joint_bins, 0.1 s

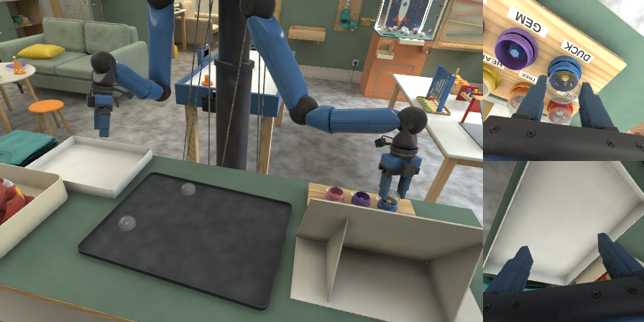R joints -10 5 125 0 -112 35, 478 -145 134, 31 5 -95, 39 90 18, 94. L joints 84 31 78 7 -101 -43, 162 768 82, 13 11 -99, -64 77 0, 47. Torso joints 665. Base. Camera 994 745 625, -71 -44 -55, -55 84 4

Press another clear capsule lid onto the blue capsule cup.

128 128 128 128 128 128 255 128 127 126 128 130 128 96 128 128 128 128
